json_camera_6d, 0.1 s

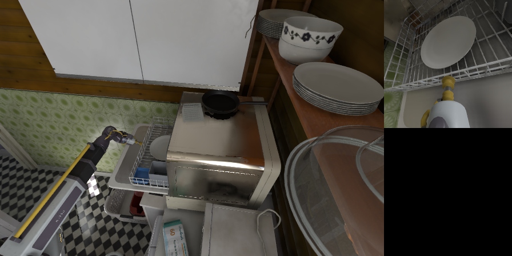R -293 95 1141, 80 34 49, -6 87 -50, 40. Camera 2006, 2 -72 -69
{"arm": {"position": [-0.293, 0.095, 1.141], "rotation": [0.595, -0.366, -0.716, -0.065, 0.866, -0.496], "gripper": 0.040}}

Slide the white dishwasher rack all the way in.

{"arm": {"position": [-0.252, 0.100, 1.138], "rotation": [0.596, -0.365, -0.715, -0.065, 0.866, -0.497], "gripper": 0.040}}
